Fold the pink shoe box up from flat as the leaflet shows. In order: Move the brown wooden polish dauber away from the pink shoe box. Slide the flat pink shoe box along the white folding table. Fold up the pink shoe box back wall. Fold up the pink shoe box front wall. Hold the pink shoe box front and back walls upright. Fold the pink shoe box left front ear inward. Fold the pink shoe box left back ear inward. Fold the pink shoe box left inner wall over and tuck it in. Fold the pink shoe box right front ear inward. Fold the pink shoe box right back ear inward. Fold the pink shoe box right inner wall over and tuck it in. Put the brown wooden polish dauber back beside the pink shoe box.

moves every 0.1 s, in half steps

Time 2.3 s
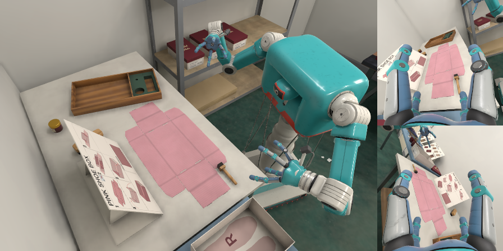C549 R526664511483511402402488516126t500427623i572500623m500572623r428500623e565723571 L560667358430523568562471573126t500573623i573500623m500427623r427500623e636712345

R502498500 L502498500
R502494500e504494508 L502494500
R502484502e509480524 L502484502e514480492
R502470502e513464532 L502470502e524464487
R502460500e515452532 L502460500e522452489
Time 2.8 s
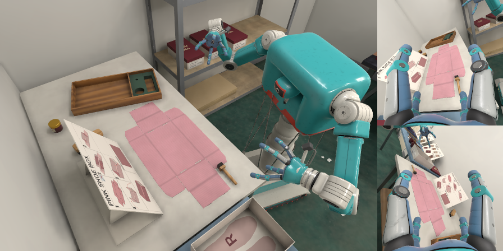C549 R526660511483511402402488516126t500427623i572500623m500572623r428500623e566719576 L560663358430523568562471573126t500573623i573500623m500427623r427500623e638707343

R502452500e513444530 L502452500e518446492
R502444502e507438530 L502444502e516442490
R502450502e507446522 L502450502e514446492
R500456500e508452514 L502456500e512452496
R500456500e508452514 L500456500e510454498
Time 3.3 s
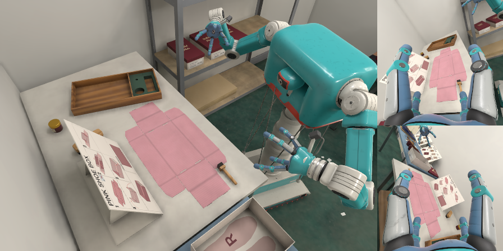C549 R526646511483511402402488516126t500427623i572500623m500572623r428500623e568703582 L560650358430523568561471573126t500573623i573500623m500427623r427500623e642692341

R502456500e508452514 L500454500e508452496
R502458502e508454512 L502456500e508454498
R500458502e506454510 L502458500e508456498
R500458500e506454510 L500458500e508456498
R502460500e508454510 L500460500e508456498
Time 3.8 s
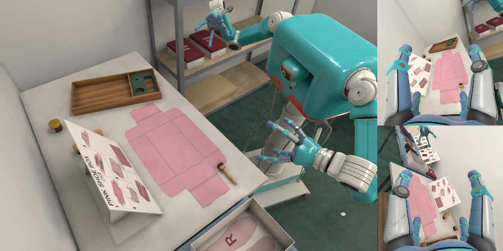C549 R526635511483511402402488516126t500427623i572500623m500572623r428500623e570689585 L560638358430523568561471573126t500573623i573500623m500427623r427500623e644679340

R502458500e508454510 L502458500e510454498
R502456500e506452512 L502456502e510454498
R500456500e506452512 L502456502e508454496
R500460500e508454512 L500460500e510456498
R502468500e514458512 L500468500e512460500
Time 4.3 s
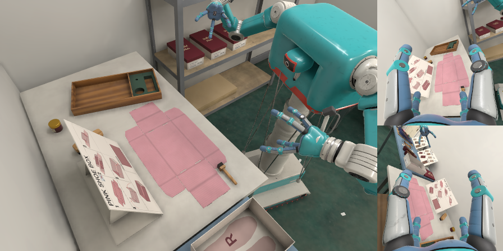C549 R526624511483511402402488516126t500427623i572500623m500572623r428500623e571676589 L560627358430523568561471574126t500573623i573500623m500427623r427500623e647666339

R502480502e514470512 L502480500e512470500
Re508484510 Le510486498
R500496500
hold
hold
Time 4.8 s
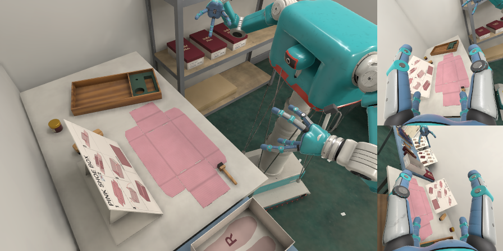C549 R526623511483511402402488516126t500427623i572500623m500572623r428500623e573671591 L560626358430524568561471574126t500573623i573500623m500427623r427500623e649662339

hold
B501500501
B509500510
B523501525
B537501541
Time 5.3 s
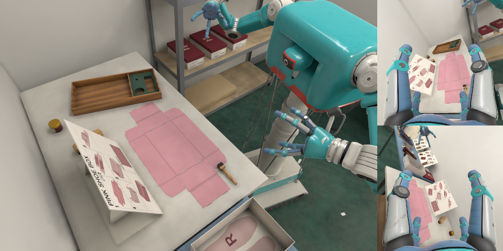C549 R519622503487511401401488511126t500427623i572500623m500572623r428500623e565671586 L560626352427523564558472576126t500573623i573500623m500427623r427500623e648662337

R492500492 L494502494 B548501552
B553502562
B555504564
B552505554
B545506540
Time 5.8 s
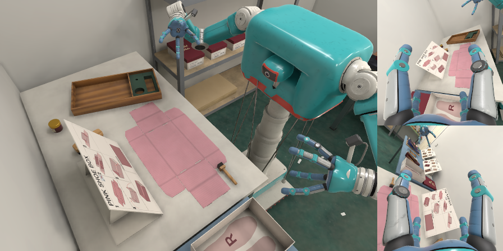C549 R488623463511512401401488488126t500427623i572500623m500572623r428500623e515671557 L563626326414524545538471588126t500573623i573500623m500427623r427500623e653662333

B533507523
L504494504 B517508498
R508494510 L506494506
R508494510
hold
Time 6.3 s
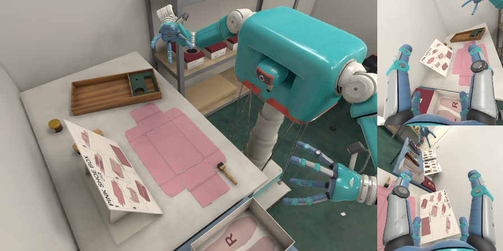C549 R483623458513511401402488486126t500427623i572500623m500572623r428500623e504671548 L561626322413523544537472589126t500573623i573500623m500427623r427500623e651662330

hold
hold
hold
hold
hold
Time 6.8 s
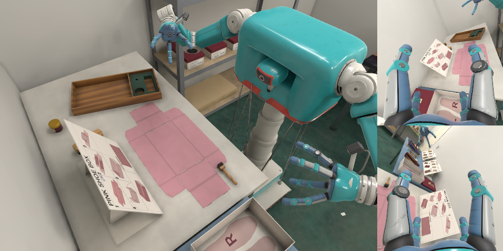C549 R483623458513511401402488486126t500427623i572500623m500572623r428500623e504671548 L561626322413523544537472588126t500573623i573500623m500427623r427500623e651662330

hold
B500500500
hold
L496496504504500500500
L490492510510500502500
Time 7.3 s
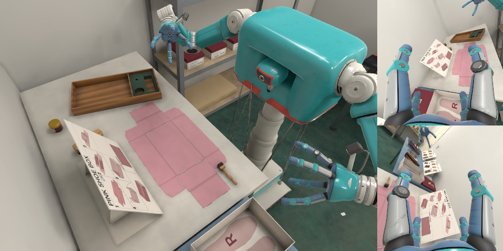C549 R483623458513511401402488486126t500427623i572500623m500572623r428500623e504671548 L560626323413522544537470588126t500573623i573500623m500427623r427500623e650662330

L482488518518502504500e496502500
L477484527524502503500e496500500
L473480531530502503500e492502500
L467476537538504503500e488506500
L463474541546504501500e486506500
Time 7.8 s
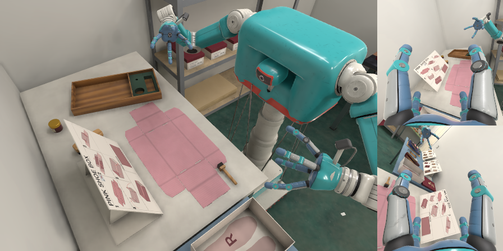C549 R483623458513511401402488486126t500427623i572500623m500572623r428500623e504671548 L552621331414506551540447575126t500573623i573500623m500427623r427500623e648663330

L461470545554506501500e484508502
L459470547562508499500e482508502
L457470547570510494500e480508502
L457470547576512492500e480508504
L455474545582514488500e478510505
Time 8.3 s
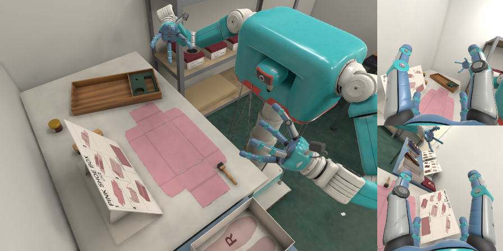C549 R483623458513511401402488486126t500427623i572500623m500572623r428500623e504671548 L540612344418475552541412522126t500573623i573500623m500427623r427500623e643665331

L455480543588516484500e476510505
L453488539593518478500e476510505
L451498535595520474500e476508505
L449512531599522470500
L447524529603522464500
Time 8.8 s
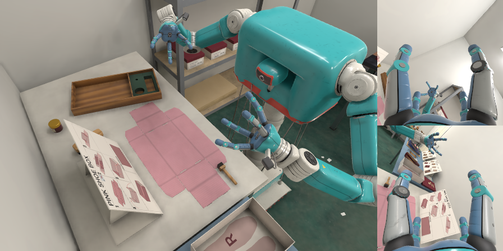C549 R483623458513511401402488486126t500427623i572500623m500572623r428500623e504671548 L525612354418454534515425435126t500573623i573500623m500427623r427500623e636667332

L449540529603518460500
L449556529603516456500
L451568531599514454500e472500503
L455580533597510450500e472494499
L465592535595504448500e472492499
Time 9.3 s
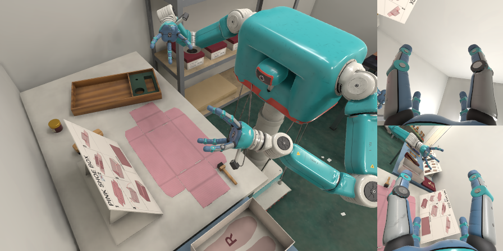C549 R483623458513511401402488486126t500427623i572500623m500572623r428500623e504671548 L511631362404475508489513402126t500573623i573500623m500427623r427500623e628668333

L475600539587500444500e472490497
L487604540581494442500e470486495
L501608542573490440500e470482495
L515608540563486440500e472480495
L529604537553480441500e472480495
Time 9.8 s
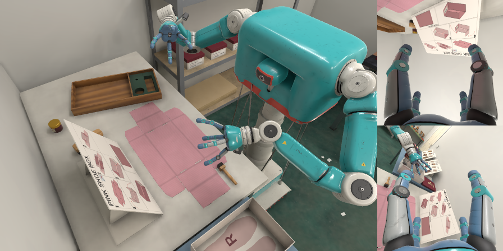C549 R483623458513511401402488486126t500427623i572500623m500572623r428500623e504671548 L511663373404528498523573435126t500573623i573500623m500427623r427500623e620665332

L541596533543478443500e472480495
L549588529535478445500e474480495
L557578523527476447500e476480497
L560566517519476452500e478482499
L558554513513478458500e480486498
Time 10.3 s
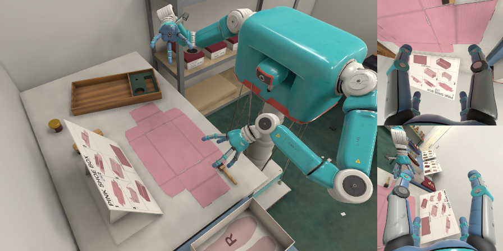C549 R483623458513511401402488486126t500427623i572500623m500572623r428500623e504671548 L526686379430571492569564466126t500573623i573500623m500427623r427500623e614660331

L556546509507480464500e482488498
L550534505503482470500e486488498
L542524501501486476500e490490498
L534516501502488480500e490492498
L524510499500492486500e494496500
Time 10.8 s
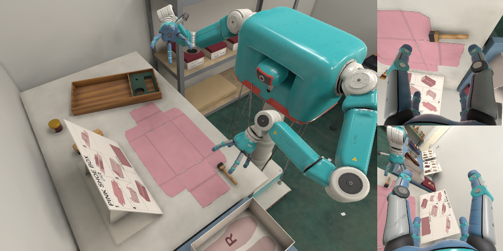C549 R483623458513511401402488486126t500427623i572500623m500572623r428500623e504671548 L538695379450586486586546480126t500573623i573500623m500427623r427500623e611657331

L514504500500496492500e498498500
Le498498500
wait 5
L502496500
hold
hold
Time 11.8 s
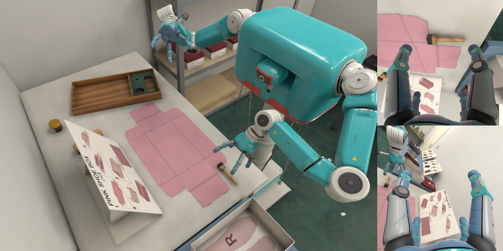C549 R483623458513511401402488486126t500427623i572500623m500572623r428500623e504671548 L539695379453587485587544480126t500573623i573500623m500427623r427500623e610656331

L500496502
hold
Ri502500499r498500499
Ri508500496r492500496
Ri516500491r484500491
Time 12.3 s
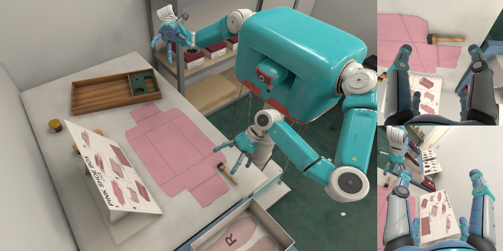C549 R483623458513511401402488486126t500427623i577500621m500572623r423500621e504671548 L539695379453587485587544480126t500573623i573500623m500427623r427500623e610656331

Ri516500491r484500491
Ri515500490r485500490
Ri510500492r490500492
hold
hold
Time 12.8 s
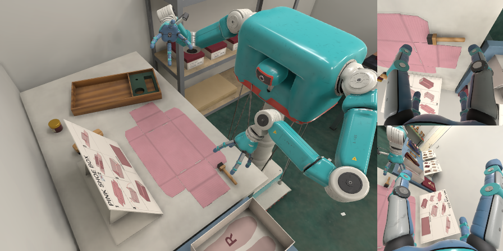C549 R483623458513511401402488486126t500427623i595500609m500572623r405500609e504671548 L539695379453587485587544480126t500573623i573500623m500427623r427500623e610656331

Ri502500499r498500499
R490514496504502500500t500508500m500492500 L502506500500500498500t500492500i491500500m500509500r509500500
R468542487512506498500t500512500m500488500 L502518500500500494500t500488500i488500500m500512500r512500500
R453562479518508498500t500511500m500489500 L500526500502500490500t500489500i489500500m500511500r511500500
R449570477520508498500t500508499m500490499 L500526500502500488500t500492499i490500499m500510499r510500499
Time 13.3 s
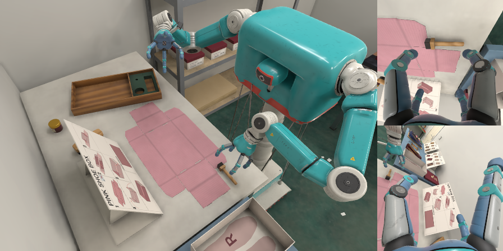C549 R475633454509521403401491489107t500440623i596500608m500560624r404500608e504671548 L539700379458589486590540481107t500560623i560500623m500440623r440500623e610657331

R449568479520508498500t500506500m500490500 L500526500502498488500t500494500i489500500m500511500r511500500
R451568479520510498500t500505500m500489500 L500528500502498490500t500495500i489500500m500511500r511500500
R451568479520510498500t500506500m500488500 L502528500502500490500t500494500i488500500m500512500r512500500
R449568479520508496500t500507500m500489498 L502526498502500490500t500493500i488500500m500512500r512500500
R449566479520508496500t500508500m500489494 L500526500504500490500t500492500i488500500m500512500r512500500
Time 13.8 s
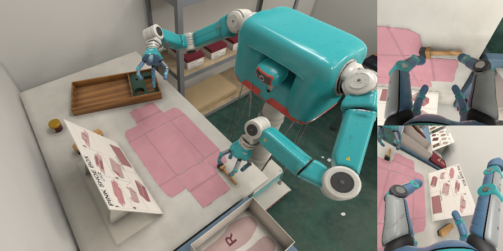C549 R460654448502539408400496496080t500450623i596500609m500543622r404500608e501670545 L539708379467594487594530482080t500550623i543500623m500457623r457500623e608660333

R451566479520510498500t500508500m500488490 L500528500504500490500t500492500i488500500m500512500r512500500
R451568477522510497500t500508499m500488490 L502526500502500490500t500492500i495500500m500505500r505500500
R451568477522510497500t500507496m500488493 L502524500500500492500t500491500i495500500m500505500r505500500
R449566477520508498500t500509493m500490497 L500524500500500496500t500494500i498500500m500502500r502500500
R449568477520508498500t500511490m500496499 L500522500500500498500t500492498i485500496m500515496r515500496
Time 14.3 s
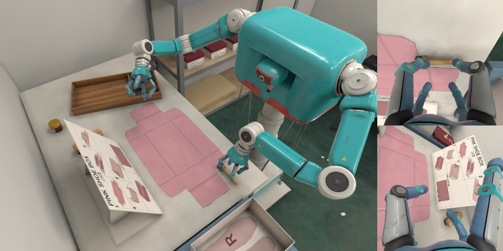C549 R446674442496556417400499503049t500463618i596500609m500525611r404500608e495668536 L540716379474596488596524482059t500538623i534500623m500466623r466500623e607662335

R451568479520510498500t500512492m500496500 L500520500t500497500i499500500m500501500r501500500
R451566479520510498500t500509495 L502518502t500495499i495500499m500505499r505500499
R449566477520510498500t500506498 L502518502t500498500i506500501m500494501r494500501
R449566477520510500500t500505499 L502518500t500498501i504500501m500496501r496500501
R449566479520508500500t500498501i499500501m500492496r501500501 L502518500502500500500
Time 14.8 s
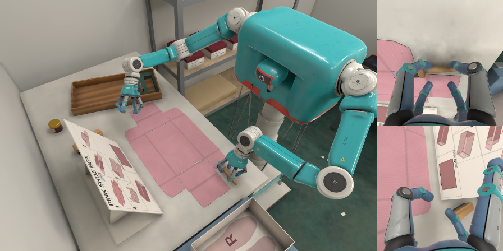C549 R431694436491571430401500512033t500476611i596500609m500523611r404500609e490666522 L540722379474596488596524482052t500533623i532500623m500468623r468500623e608665337

R451566479520508498500t500502500i500500499m500499500r500500499 L500520500
R464550483516508498500m500501501 L500516500
R484520492 L502506502
R496502500i502500498r498500498 L502502502t500501500
Ri502500498m500501500r498500498
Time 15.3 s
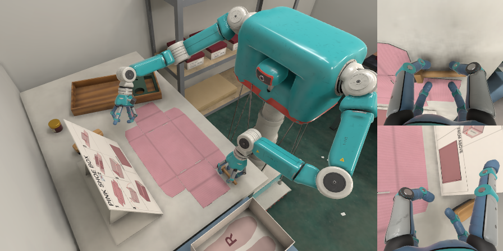C549 R425703433490577437401500516031t500477611i593500611m500522611r407500611e487663511 L540725378475596489596523482051t500532623i533500623m500467623r467500623e609666337

Ri502500498r498500498 Lt500502500
L502500502500498500500
Ri502500498r498500498
R502494502i502500498r498500498 Lt500503501
Ri502500498r498500498
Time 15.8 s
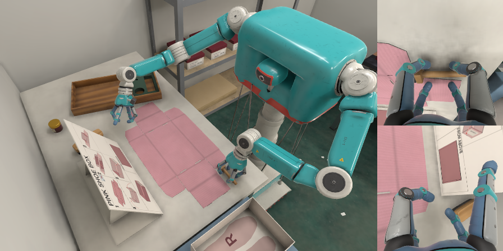C549 R425703433490577437401500516032t500477611i592500613m500522611r408500612e487663511 L540725378475596488596523483051t500532623i533500623m500467623r467500623e608666337

Ri504500496r498500498
Rr498500498 Lt500503501
hold
Lt500498501i495500500m500505500r505500500
Rr496500497 Lt500489501i488500500m500512500r512500500
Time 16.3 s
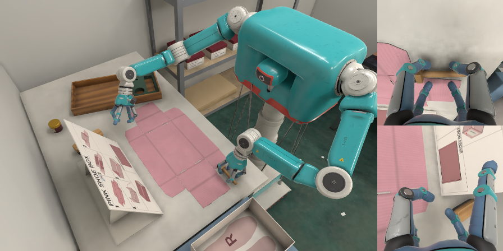C549 R425702433490577437401500516032t500477611i592500612m500522611r410500614e487663511 L540725378475596488596523483048t500531623i530500623m500470623r470500623e608666337

Lt500489500i488500500m500512500r512500500
Lt500487500i487500500m500513500r513500500
Rr497500497 Lt500487500i487500500m500513500r513500500
Rr497500497 Lt500497499i496500498m500504498r504500498
Rr497500497 Lt500495497i491500496m500509496r509500496
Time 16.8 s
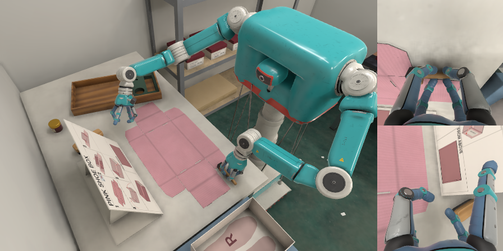C549 R425702433490577437401500516032t500477611i592500612m500522611r407500612e487663511 L540725379475596488596523483019t500516623i517500623m500483623r483500623e608667338

Rr498500498 L500498500t500492494i487500492m500514492r514500492
Lt500490495i485500493m500515493r515500493
Li486500493m500513493r513500493
Rr498500498 Lr512500494
Rr498500498
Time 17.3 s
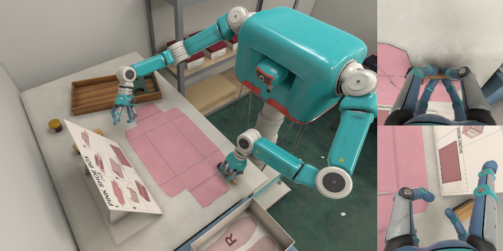C549 R425703433490577437401500516032t500477611i592500612m500522611r409500613e487663511 L540725379475596488596523483015t500514622i515500622m500485622r486500622e608667338

Rr498500498
L502492502
L500470500
Rr496500497 L496450496
L473452479
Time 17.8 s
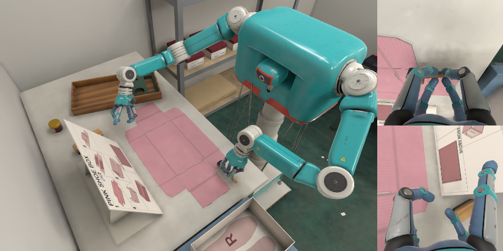C549 R425702433490577437401500516032t500477611i592500612m500522611r409500613e487663511 L538718378475596489596523483013t500513621i514500622m500486622r486500622e608664336

L449464457e476464489
Rr497500497 L435480444
Rr497500497 L429492440
Rr497500497 L424498438
L424498438
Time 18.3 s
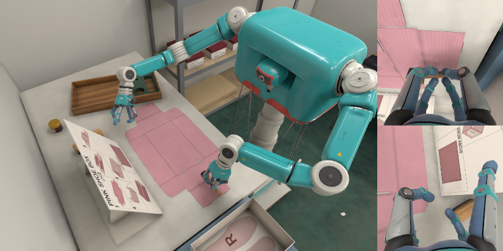C549 R425703433490577437401500516032t500477611i592500612m500522611r407500611e487663511 L519715361475596488596523483013t500513621i514500622m500486622r486500622e599657336

L424496438
L424498438500500502500
L427502440
L433508444
L455530461
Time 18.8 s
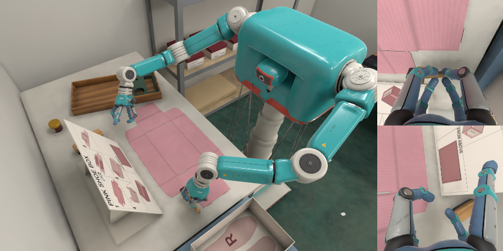C549 R425703433490577437401500516032t500477611i592500612m500522611r407500611e487663511 L499717345475596489596523483013t500513621i514500622m500486622r486500622e586653344

L480548482
L496542494
L502524498
L502508500
hold
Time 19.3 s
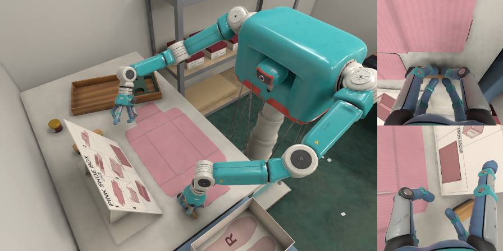C549 R425702433490577437401500516032t500477611i592500612m500522611r407500611e487663511 L498725343475596488596523483013t500512621i514500622m500486622r486500622e582656350

hold
Lt500496498i491500495m500510495r510500495
Lt500499500i497500499m500503499r503500499
Lt500501500i501500500m500499500r499500500
Lt500502500i502500500m500498500r498500500
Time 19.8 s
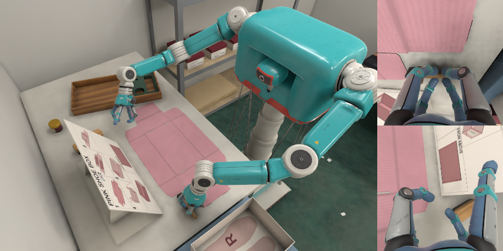C549 R425702433490577437401500516032t500477611i592500612m500522611r407500611e487663511 L498725343475596488596523483014t500513621i515500622m500485622r485500622e582656350

Lt500504500i504500500m500496500r496500500
Lt500505500i505500500m500495500r495500500
Lt500515502i515500501m500485501r485500501
Lt500526501i524500500m500475500r474500500
Lt500530501i527500500m500473500r473500500
